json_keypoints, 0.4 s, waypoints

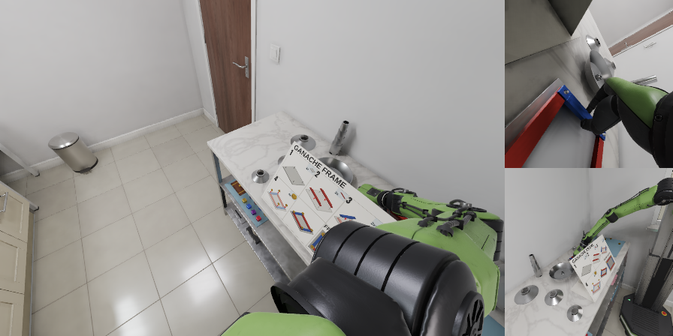R 188 -718 28, 3 -39 -92, 100 -3 4, 6, tips 16 32 124, 15 62 126, 7 45 62, -10 43 56. Base. Head -38 48. Camera 112 -49 768, 53 -41 -74, -62 -79 0
{"arm": {"points": [184.9, -671.2, 137.9, 175.4, -717.8, 27.0, 201.2, -718.7, 28.1], "thumb": [15.7, 32.3, 124.2], "index": [15.5, 61.6, 126.1], "middle": [6.9, 44.8, 62.3], "ring": [-9.9, 43.4, 56.0]}, "base": [0.0, 0.0, 0.000], "head": [-0.663, 0.839]}

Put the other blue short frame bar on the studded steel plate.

{"arm": {"points": [183.8, -670.2, 134.0, 178.3, -717.7, 23.5, 198.2, -718.4, 24.6], "thumb": [17.3, 49.3, 118.4], "index": [18.3, 45.3, 120.3], "middle": [6.9, 44.8, 62.2], "ring": [-9.9, 43.1, 55.9]}}
